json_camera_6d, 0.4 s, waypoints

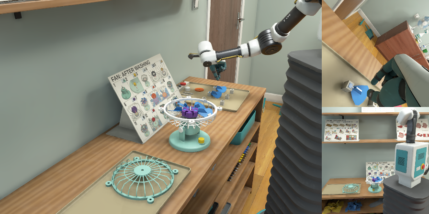R 325 -169 1672, 30 89 35, 50 -46 74, 2, tips 15 35 124, 16 60 126, 7 43 74, -10 40 66, -22 39 60. Base. Camera 627, -2 -91 -41
{"arm": {"position": [0.325, -0.169, 1.672], "rotation": [-0.815, 0.043, 0.578, 0.498, -0.457, 0.737], "gripper": 0.002, "thumb": [0.015, 0.035, 0.124], "index": [0.016, 0.060, 0.126], "middle": [0.007, 0.043, 0.074], "ring": [-0.010, 0.040, 0.066], "little": [-0.022, 0.039, 0.060]}, "base": [0.000, 0.000, 0.000]}

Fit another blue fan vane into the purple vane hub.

{"arm": {"position": [0.329, -0.124, 1.698], "rotation": [-0.815, 0.043, 0.578, 0.499, -0.456, 0.737], "gripper": 0.002, "thumb": [0.015, 0.035, 0.124], "index": [0.016, 0.060, 0.125], "middle": [0.007, 0.043, 0.074], "ring": [-0.010, 0.040, 0.066], "little": [-0.021, 0.039, 0.060]}, "base": [0.000, 0.000, 0.000]}
